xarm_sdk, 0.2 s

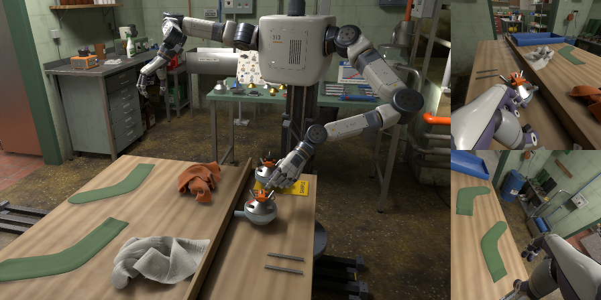R 522 -386 328, 0 0 -100, 82 -57 0, 43, tips 15 18 125, 23 76 125, 7 76 125, -10 40 66, -22 40 59. L 540 118 79, 13 -60 -79, -98 -21 0, 32, tips 15 -15 124, 15 -79 125, 6 -44 74, -10 -40 66, -22 -39 59. Base. Camera 1494 517 662, -78 -47 -41, -51 86 -2
right.set_servo_cartesian([522.3, -386.1, 328.0, 179.8, 0.2, 55.4])
right.set_gripper_position(379)
right.move_thumb(15.3, 17.9, 124.6)
right.move_index(23.5, 75.9, 125.5)
right.move_middle(6.7, 75.6, 125.0)
right.move_ring(-10.1, 40.3, 66.1)
right.move_little(-21.7, 39.5, 59.3)
left.set_servo_cartesian([539.9, 118.5, 79.2, -179.8, -38.1, -78.3])
left.set_gripper_position(280)
left.move_thumb(14.6, -14.8, 124.1)
left.move_index(14.8, -79.0, 125.3)
left.move_middle(5.9, -43.8, 74.1)
left.move_ring(-10.0, -40.0, 65.8)
left.move_little(-21.7, -39.3, 59.2)
base.move(0.0, 0.0, 0.0)

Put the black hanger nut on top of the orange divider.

right.set_servo_cartesian([522.3, -386.4, 327.7, 179.8, 0.2, 55.4])
right.set_gripper_position(377)
right.move_thumb(15.3, 17.7, 124.6)
right.move_index(23.4, 75.8, 125.4)
right.move_middle(6.6, 76.2, 125.0)
right.move_ring(-10.1, 40.3, 66.3)
right.move_little(-21.5, 39.3, 58.8)
left.set_servo_cartesian([538.8, 117.1, 74.9, -179.7, -47.0, -64.8])
left.set_gripper_position(279)
left.move_thumb(14.7, -14.9, 124.2)
left.move_index(14.8, -78.9, 125.3)
left.move_middle(5.7, -43.9, 73.5)
left.move_ring(-10.0, -40.2, 65.1)
left.move_little(-21.5, -39.3, 59.2)
base.move(-0.1, 0.0, 0.0)
